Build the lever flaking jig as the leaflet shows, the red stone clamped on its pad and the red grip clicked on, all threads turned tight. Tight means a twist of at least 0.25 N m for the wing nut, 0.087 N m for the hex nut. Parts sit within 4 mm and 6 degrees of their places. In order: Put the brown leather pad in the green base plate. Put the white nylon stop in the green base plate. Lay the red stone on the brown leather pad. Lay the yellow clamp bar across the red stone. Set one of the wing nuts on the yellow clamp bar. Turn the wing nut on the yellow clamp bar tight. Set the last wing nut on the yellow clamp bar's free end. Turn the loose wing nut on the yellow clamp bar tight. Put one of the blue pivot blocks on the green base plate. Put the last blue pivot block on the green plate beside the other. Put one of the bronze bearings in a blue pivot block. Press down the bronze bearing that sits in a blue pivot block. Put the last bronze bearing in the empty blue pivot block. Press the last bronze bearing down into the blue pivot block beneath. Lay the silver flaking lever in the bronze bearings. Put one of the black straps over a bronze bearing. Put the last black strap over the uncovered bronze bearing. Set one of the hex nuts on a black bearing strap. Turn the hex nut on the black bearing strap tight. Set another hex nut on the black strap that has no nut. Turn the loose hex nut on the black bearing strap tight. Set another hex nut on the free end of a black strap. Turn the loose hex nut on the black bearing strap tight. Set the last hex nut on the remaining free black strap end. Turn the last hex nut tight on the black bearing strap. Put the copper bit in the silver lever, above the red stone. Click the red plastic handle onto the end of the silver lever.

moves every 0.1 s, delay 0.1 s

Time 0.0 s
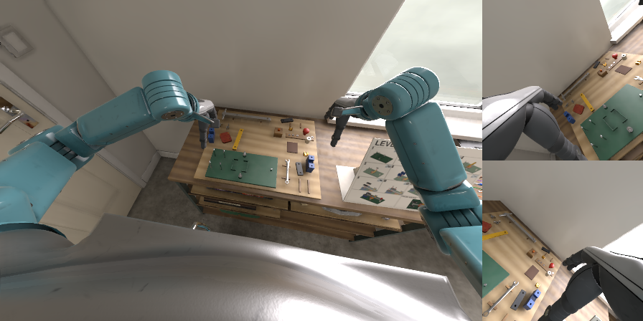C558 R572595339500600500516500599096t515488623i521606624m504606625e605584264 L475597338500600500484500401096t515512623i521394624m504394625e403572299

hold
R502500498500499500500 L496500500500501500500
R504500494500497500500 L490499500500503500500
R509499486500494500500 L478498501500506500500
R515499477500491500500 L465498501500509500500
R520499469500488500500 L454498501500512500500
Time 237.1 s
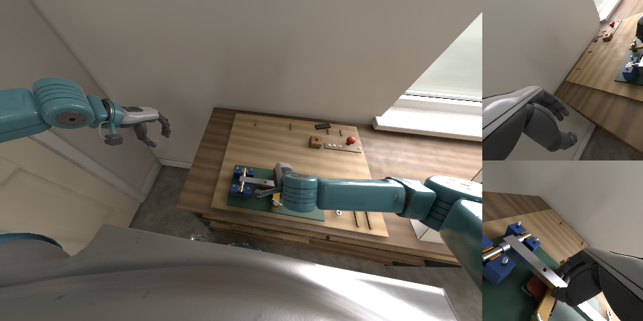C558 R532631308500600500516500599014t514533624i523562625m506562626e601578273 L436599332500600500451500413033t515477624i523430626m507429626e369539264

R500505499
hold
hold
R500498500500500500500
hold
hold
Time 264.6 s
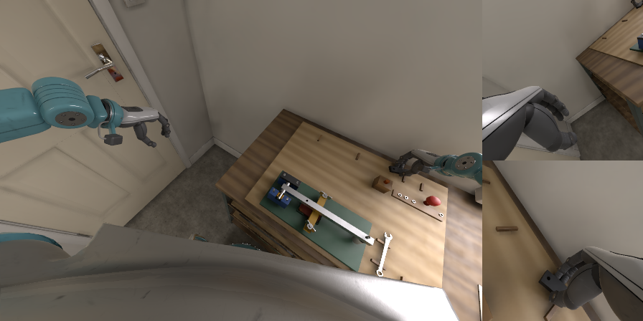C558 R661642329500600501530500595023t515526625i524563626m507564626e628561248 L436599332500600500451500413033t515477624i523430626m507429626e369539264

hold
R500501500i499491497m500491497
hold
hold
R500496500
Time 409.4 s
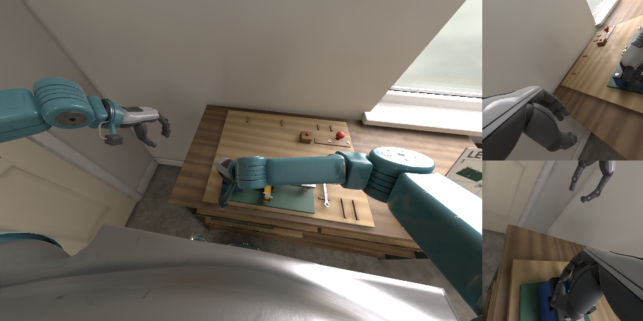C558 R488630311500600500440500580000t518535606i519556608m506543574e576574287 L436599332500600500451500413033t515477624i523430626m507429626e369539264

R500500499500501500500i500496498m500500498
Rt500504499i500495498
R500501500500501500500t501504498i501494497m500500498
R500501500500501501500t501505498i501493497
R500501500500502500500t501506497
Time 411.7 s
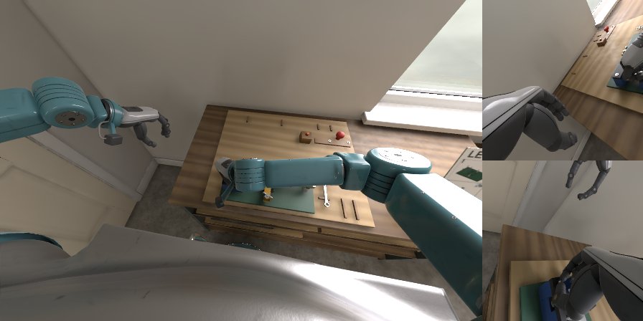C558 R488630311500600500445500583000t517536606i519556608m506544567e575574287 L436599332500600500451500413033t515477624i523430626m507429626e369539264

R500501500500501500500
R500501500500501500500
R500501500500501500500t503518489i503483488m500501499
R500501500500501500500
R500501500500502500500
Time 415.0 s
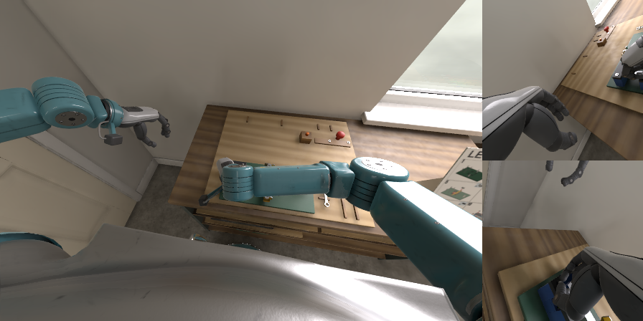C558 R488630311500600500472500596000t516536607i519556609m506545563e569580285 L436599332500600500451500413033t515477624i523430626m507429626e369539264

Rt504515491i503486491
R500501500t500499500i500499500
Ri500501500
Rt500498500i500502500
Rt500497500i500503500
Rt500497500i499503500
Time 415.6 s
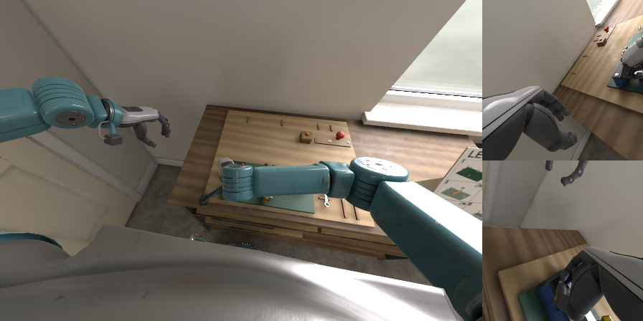C558 R488630311500600500472500596002t516534607i519557609m506545563e569580285 L436599332500600500451500413033t515477624i523430626m507429626e369539264

Rt501497500i499505500m500499504
Rt501499500i499504499m500500506
Ri500502499m500500506
Rt501500500m500500506
Rm500500502
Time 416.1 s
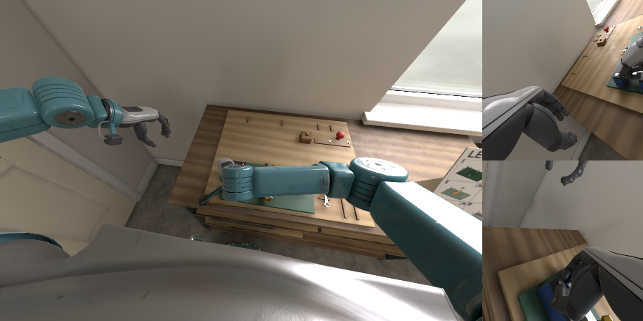C558 R488630311500600500472500596006t517532607i518562608m506545570e569580285 L436599332500600500451500413033t515477624i523430626m507429626e369539264

R500497500m500500502
R501493500m500500502
R502487500
R505482499
R506481499m500500501e506490505
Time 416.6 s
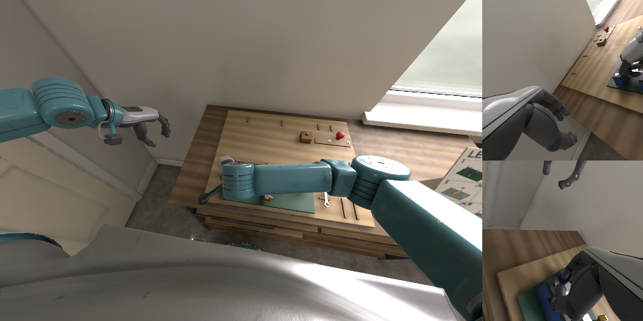C558 R489625310500600500472500596006t517532607i518562608m506544573e570578286 L436599332500600500451500413033t515477624i523430626m507429626e369539264

R505485499
R503490500m500499501
hold
hold
R500500500
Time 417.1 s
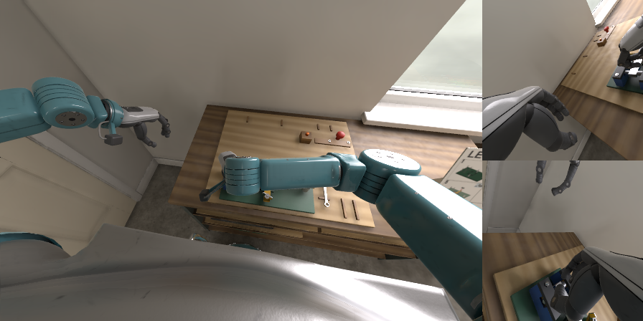C558 R491621310500600500472500596006t517532607i518562608m506543574e571576287 L436599332500600500451500413033t515477624i523430626m507429626e369539264

hold
R501500500
R506500503500501500500t500501500i500499500
R514500507500503500500
R527501513500505500500
R538501518500507500500
R546501522500508500500e537492493
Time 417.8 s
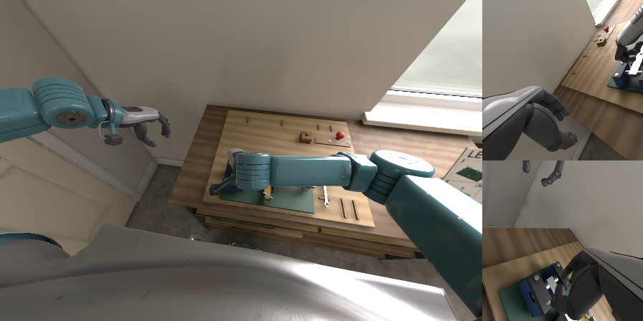C558 R499621314500600500477500597005t518533607i518561608m506543574e577575286 L436599332500600500451500413033t515477624i523430626m507429626e369539264

R550501524500509500500e539490491
R552501525500509500500e538490488
R552501524500509500500e535491486
R552501524500509500500e532491485
R552501525500510500500e528490485
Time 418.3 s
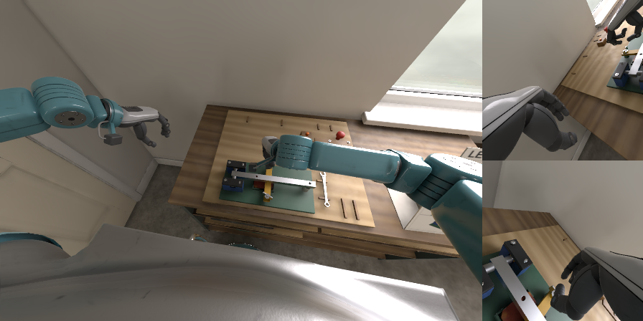C558 R528621328500600500495500600004t518533606i518561608m506543574e599570279 L436599332500600500451500413033t515477624i523430626m507429626e369539264

R553500526500510499500
R553501525500509499500
R552501524500509500500
R552501524500509500500
R552501525500509500500
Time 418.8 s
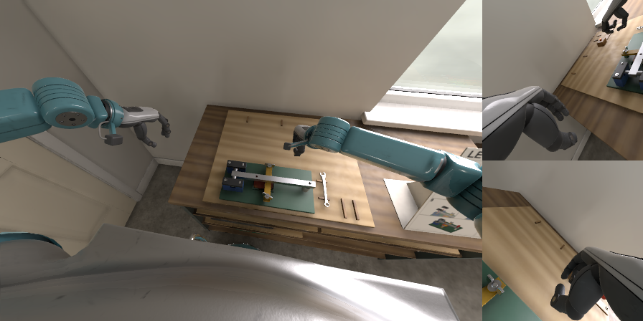C558 R556622341500600500512500599004t517533606i518561608m506543574e611566272 L436599332500600500451500413033t515477624i523430626m507429626e369539264

R551501525500509500500e511490494
R551500525500510500500
R552501524501510499500
R552501524501509499500
R552501524500509500500
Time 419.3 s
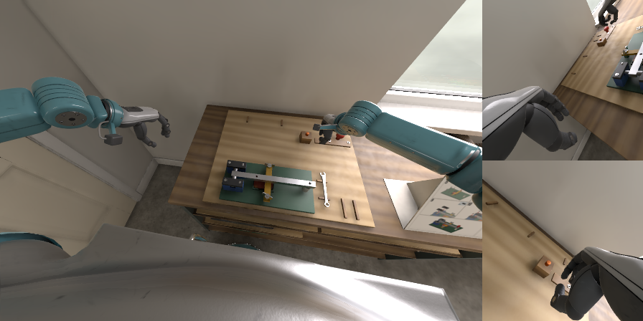C558 R580622353500600500527500596004t518533606i518561608m506543574e614562269 L436599332500600500451500413033t515477624i523430626m507429626e369539264

R550502525500509500500
R546506522500508500500
R534516516501506499500e492502508
R520524510501504499500
R509524504
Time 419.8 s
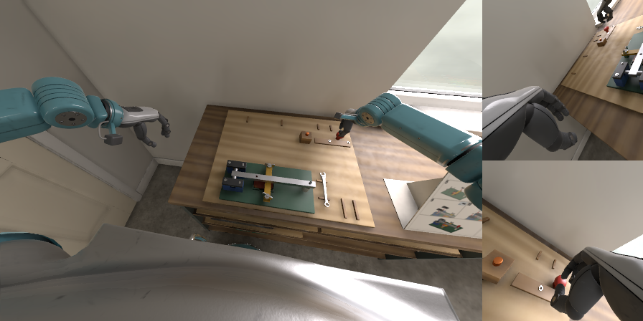C558 R604628364500600500541500591004t517533606i518561608m506543574e611563273 L436599332500600500451500413033t515477624i523430626m507429626e369539264

R502519501
R500510500
hold
hold
hold
hold
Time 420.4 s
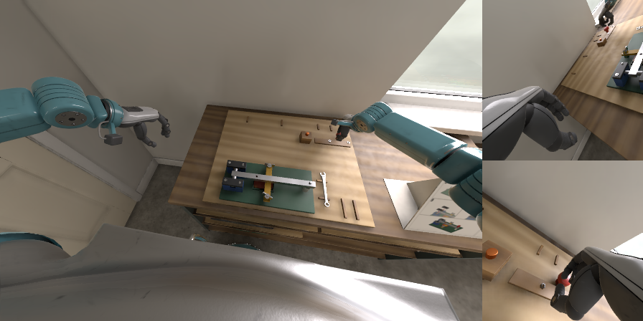C558 R604633365500600500541500591004t517533606i518561608m506543574e609565273 L436599332500600500451500413033t515477624i523430626m507429626e369539264

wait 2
R499503500500499500500
R497506501500496500500
R495511502500493501500
R494515503500491501500
R494518503500490500500
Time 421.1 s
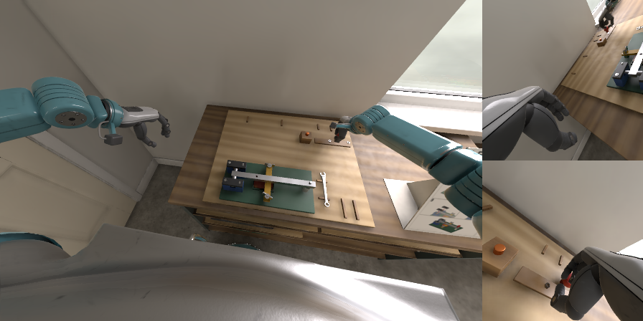C558 R603637365500600500534500594004t517533606i518561608m506543574e609566274 L436599332500600500451500413033t515477624i523430626m507429626e369539264

R494517503500492500500
R497515502500495500500
R498512501
R500507500
hold
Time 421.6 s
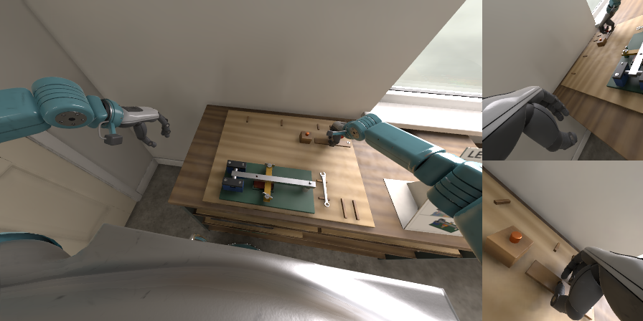C558 R601644366500600500525501597004t517533606i518561608m506543574e604570275 L436599332500600500451500413033t515477624i523430626m507429626e369539264

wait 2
R500501500
R500504500
R499505500
R499504500
R500500500
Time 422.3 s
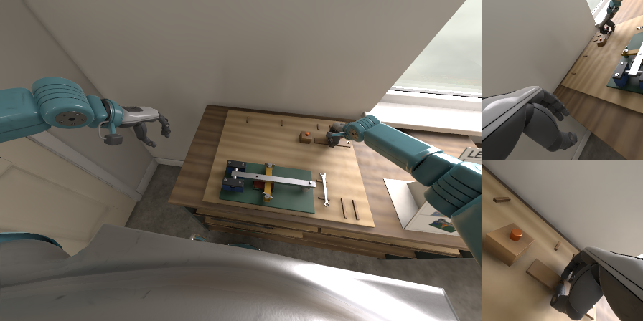C557 R601645366500600500525500597004t517533606i518561607m506543574e604570276 L436599332500600500451500413033t515477624i523430626m507429626e369539264

hold
hold
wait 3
Rt500502500i500498501
Rt500504500i500495500
hold
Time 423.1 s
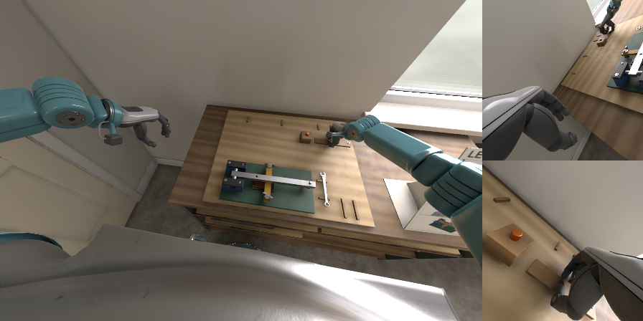C558 R601645366500600500525500597003t517534607i518560608m506543574e604570276 L436599332500600500451500413033t515477624i523430626m507429626e369539264

Rt500503500i501495500
Rt500498499i500499499
Rt501501498i501497498m500500499
Rm500500497
R499501500t500503499
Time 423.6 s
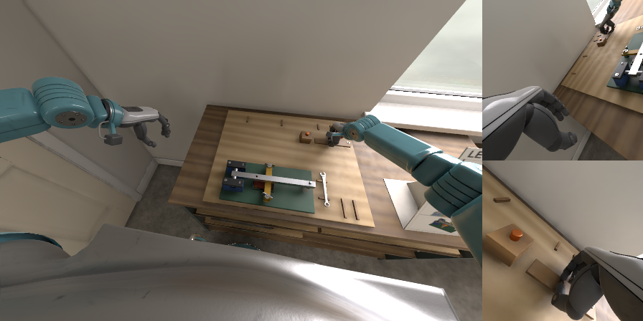C558 R601645366500600500525500597000t518535606i519556607m506543574e604570275 L436599332500600500451500413033t515477624i523430626m507429626e369539264

Rt500503499i500497499m500500497
Rm500500497
hold
Rt500504499m500501498
Ri501496498m500501498
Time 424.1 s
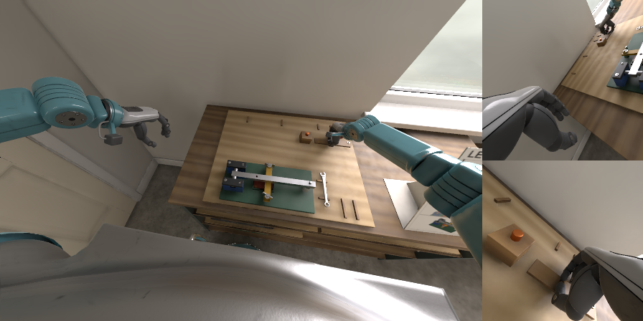C557 R601645366500600500525500597000t518535606i519556607m506544568e604570276 L436599332500600500451500413033t515477624i523430626m507429626e369539264

Rt501505498i501495498m500500497
hold
Rt501506497i501494497m500500497
R500500500
hold
R501499500m500501499
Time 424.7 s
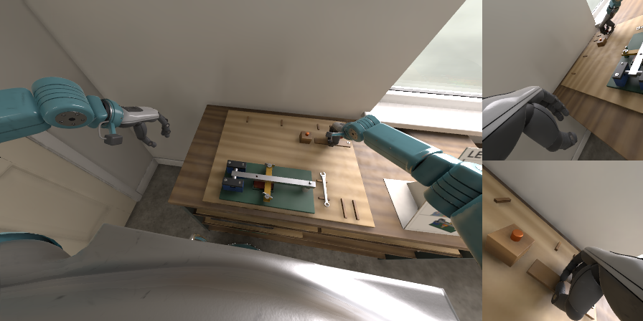C558 R601645366500600500525500597000t518535606i519556608m506544564e604570275 L436599332500600500451500413033t515477624i523430626m507429626e369539264

R501498500
R500495500
R500491500
R500483500
R500474500
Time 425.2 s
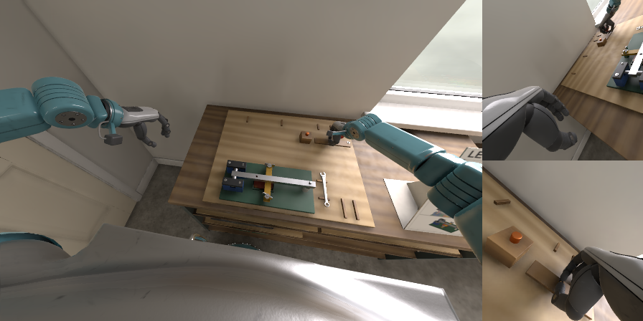C558 R601642366500600500525500597000t518535606i519556608m506545563e606569275 L436599332500600500451500413033t515477624i523430626m507429626e369539264

R498463500
R495454498500499500500
R483459493500498500500
R466475486500496500500e511490494
R454490481500495501500e505497496
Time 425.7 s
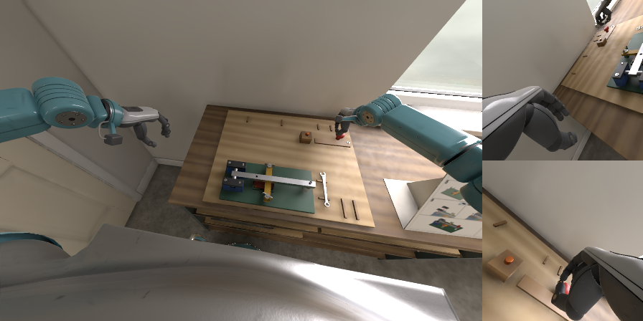C557 R596623364500600500523500597000t518535606i519556608m506545563e613561272 L436599332500600500451500413033t515477624i523430626m507429626e369539264

R450497480499495501500e500502498
R449500479499495500500e496505502
R448501479500494500500e494506504
R448501480500494500500e491507506
R449500480499495500500e489507508
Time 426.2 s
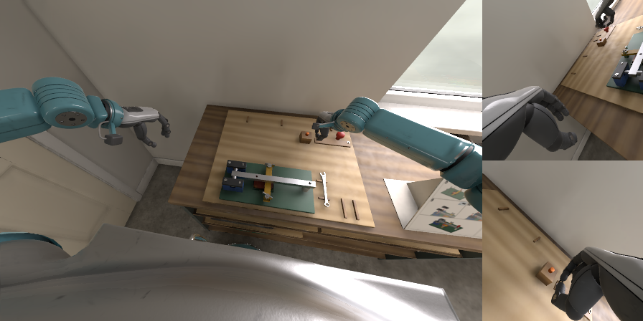C558 R569622353500600501513499599000t518535606i519556608m506545563e611564272 L436599332500600500451500413033t515477624i523430626m507429626e369539264

R449500479499495500500e486508510
R449500479500494500500e484508510
R449500479500494500500e481508511
R449501479500494501500e478509513
R449501479499494501500e475509514
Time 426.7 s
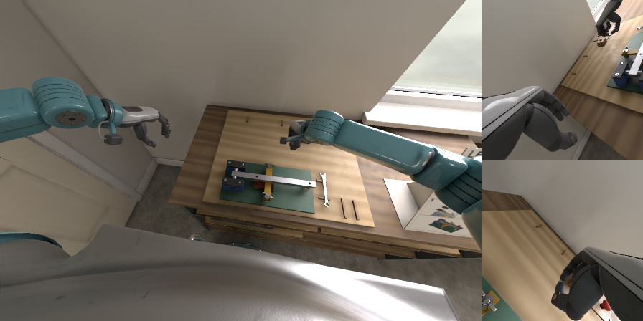C558 R545622343500600500504500600000t518535606i519556608m506545563e604567277 L436599332500600500451500413033t515477624i523430626m507429626e369539264

R449500480499495500500e472509514
R448499480500495500500e469509514
R449500479500494500500e467509513
R451501480500494500500e467508511
R455503482500495500500e467507509
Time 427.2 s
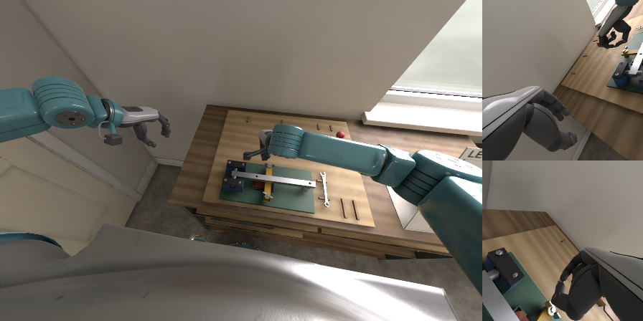C558 R515622331500600500493500600000t518535606i519556608m506545563e586572285 L436599332500600500451500413033t515477624i523430626m507429626e369539264

R466506486500497500500
R480509492500498500500
R492509497
R498505499
hold
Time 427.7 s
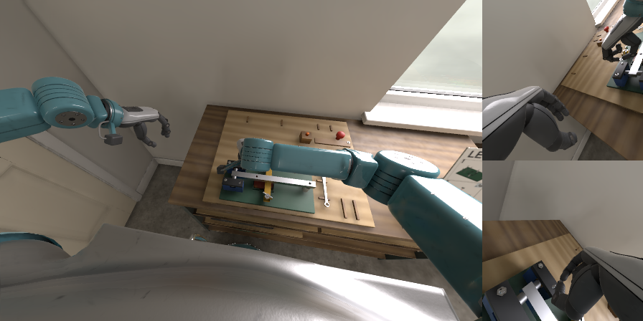C558 R503625326500600500489500599000t518535606i519556608m506545563e578575286 L436599332500600500451500413033t515477624i523430626m507429626e369539264

hold
R500500500
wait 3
R500501500
R500503501
R501506501
R501506500
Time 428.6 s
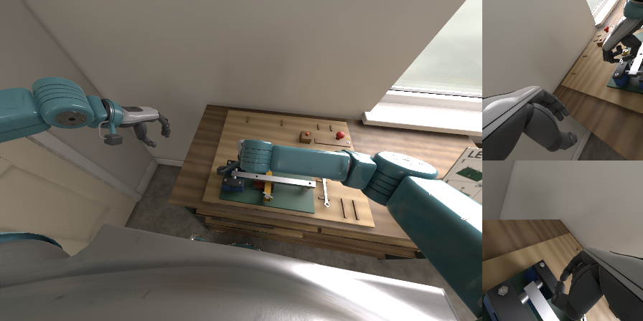C558 R503626326500600500489500599000t518535606i519556608m506545563e578576286 L436599332500600500451500413033t515477624i523430626m507429626e369539264

R500506500
R500506500
R500506500
R500505500
R500500500
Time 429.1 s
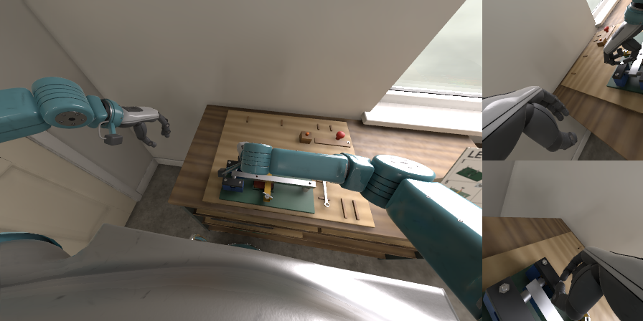C558 R503629326500600500489500599000t518535606i519556607m506545563e578577285 L436599332500600500451500413033t515477624i523430626m507429626e369539264

hold
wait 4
R500500500500501500500
R500500499500508500500
R500500499500515500500
R500501499500518500500
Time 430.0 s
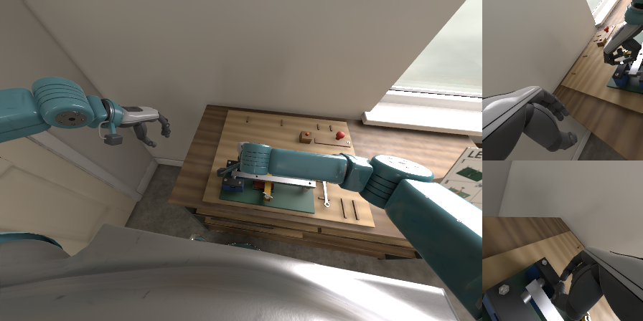C558 R503629326500600500493500600000t518535606i519556608m506545563e577578285 L436599332500600500451500413033t515477624i523430626m507429626e369539264

R500501499500519500500
R500501499500520500500
R500501499500519500500
R500501499500517500500e485503500
R500500499500514500500
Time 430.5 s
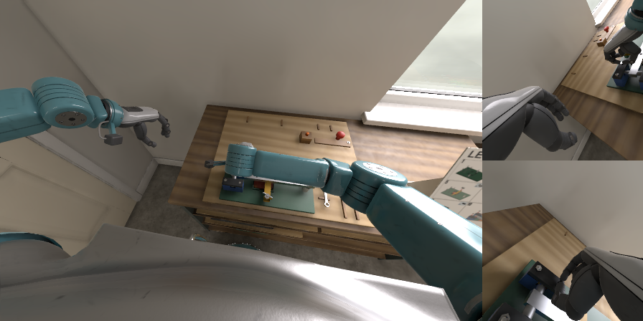C558 R503629326500600500530500595000t518535606i519556608m506545563e566582284 L436599332500600500451500413033t515477624i523430626m507429626e369539264

R500500500500509500500
R500499500
R500498500
hold
R500498500
hold
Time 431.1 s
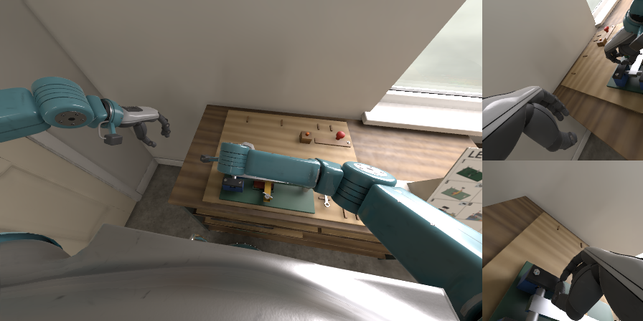C558 R503629326500600500540500592000t518535606i519556608m506545563e564582284 L436599332500600500451500413033t515477624i523430626m507429626e369539264

R500498500t499507497i501493497m500500499
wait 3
Rt500505497i501495497
Rt500502499i500498499
Rt500499500i500501500
Rt500498500i500502500
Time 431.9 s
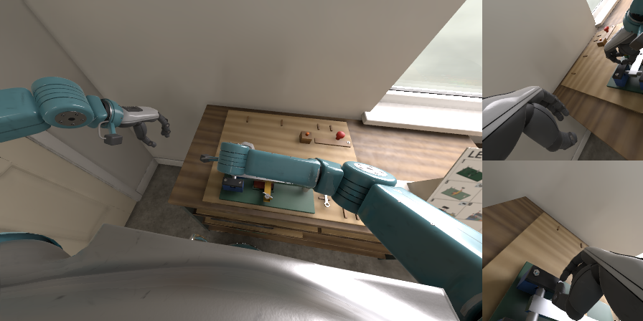C558 R503628326500600500540500592000t518535607i518556609m506545562e564582284 L436599332500600500451500413033t515477624i523430626m507429626e369539264

Rt500497500i500503500
Rt500496500i499506500m500499504
Rt500498500i499504499m500498507
Rm500499508
Rm500500506
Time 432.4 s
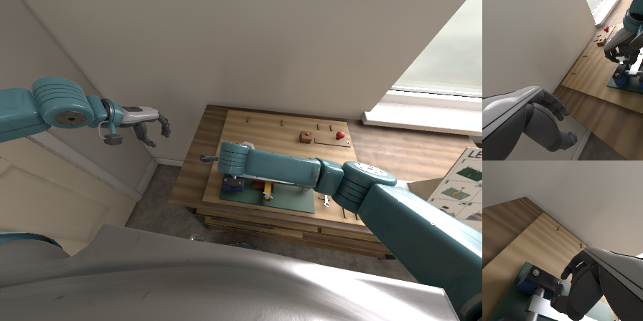C558 R503628326500600500540500592006t517532607i518561608m506544566e564582284 L436599332500600500451500413033t515477624i523430626m507429626e369539264

Rm500500502
R501500500500498500500m500500502
R503500499500494500500m500500502
R504501498500490500500
R506501498500487500500m500500502
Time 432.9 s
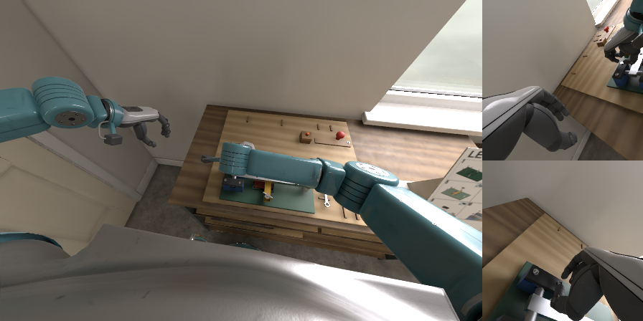C558 R504628326500600500534500594006t517532607i518562608m506543573e567582284 L436599332500600500451500413033t515477624i523430626m507429626e369539264

R507501498500486499500
R505501498500488500500
R502501499500492500500
R501500500
R501500500500499500500
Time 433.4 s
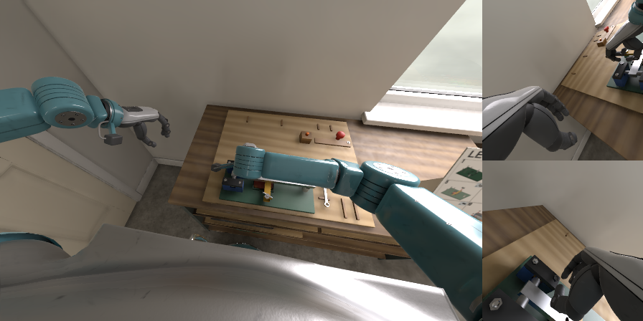C558 R506629325500600500516500599006t517532607i518562608m507543574e574581283 L436599332500600500451500413033t515477624i523430626m507429626e369539264

hold
hold
hold
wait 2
R501501504
R500501508
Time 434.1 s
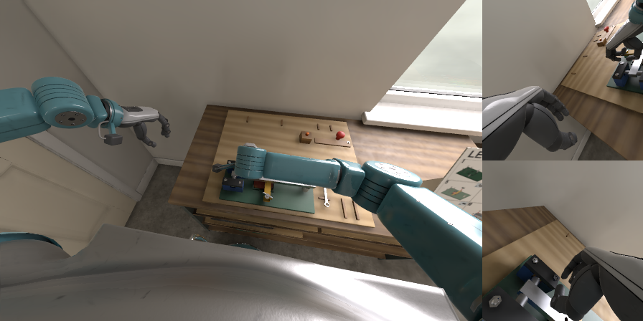C558 R506629326500600500515500599006t517532607i518562608m507543574e574581283 L436599332500600500451500413033t515477624i523430626m507429626e369539264

R489500509
R478500505e479497506
R480500496
R492500489t503502499
R510500488t501501499
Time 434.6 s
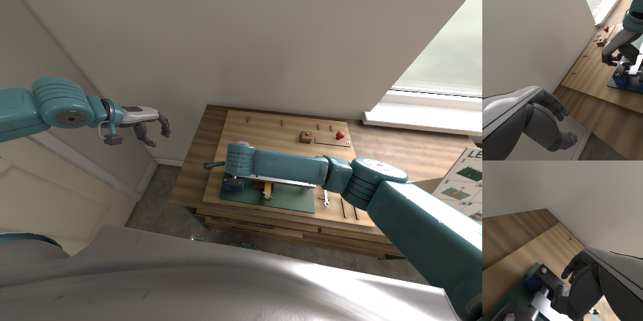C558 R500629325500600500515500599006t517532607i518562608m507543574e569580284 L436599332500600500451500413033t515477624i523430626m507429626e370539264

R522500493
R521501503
R508501511
R490500513
R478500507e478496506
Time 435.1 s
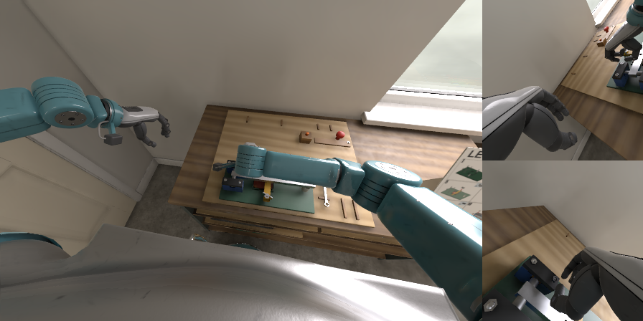C558 R505629327500600500515500599006t516532606i518562608m507543574e572580284 L436599332500600500451500413033t515477624i523430626m507429626e369539264

R480499496t501501500
R490500490t503502500
R509501488t501501500
R522500493
R521501503
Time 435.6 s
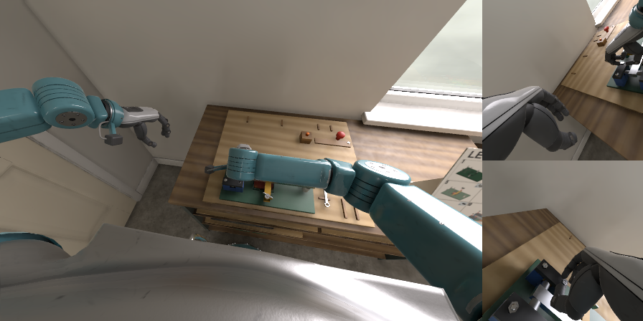C558 R504629324500600500515500599005t518533606i518563608m507543574e573581283 L436599332500600500451500413033t515477624i523430626m507429626e369539264

R508500511
R490500513i500499500
R478500507
R480499496e483499504
R490499489
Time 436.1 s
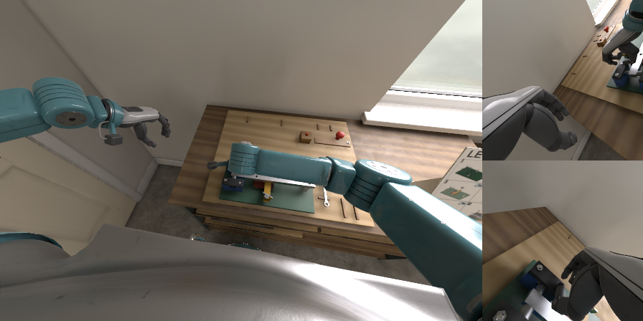C557 R501629327500600500515500599005t517532607i518562608m507543574e569580285 L436599332500600500451500413033t515477624i523430626m507429626e369539264

R509500489
R522500493
R521501503
R508501511i500498499
R490500513
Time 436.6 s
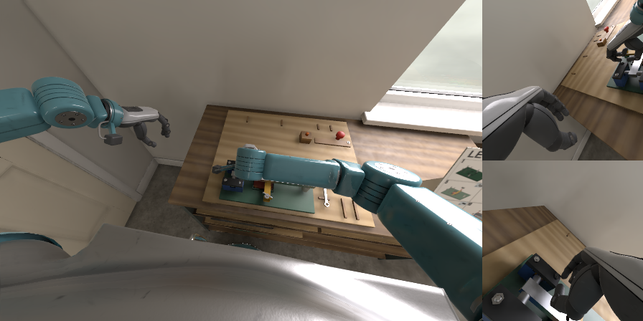C557 R506629325500600500515500599005t518533607i518562608m507543574e574581283 L436599332500600500451500413033t515477624i523430626m507429626e369539264

R478500507
R480499496
R491500489e494501500
R509500488e511500498
R522500493e522499497
